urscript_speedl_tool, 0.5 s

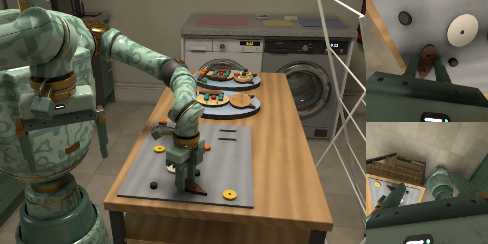R -207 327 513, 0 100 0, -94 0 -35, 110. L -2 571 761, -1 100 -1, 60 2 80, 37. Base. Camera 594, -1 45 89, 100 2 0

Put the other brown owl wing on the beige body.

speedl(in_tool([0.000, 0.000, 0.000, 0.00, 0.00, 0.00]), a=5) # right
rq_move(0) # right
speedl(in_tool([0.002, 0.001, -0.048, -0.01, 0.00, -0.01]), a=5) # left
rq_move(193) # left
set_base([0.000, 0.000, 0.000])
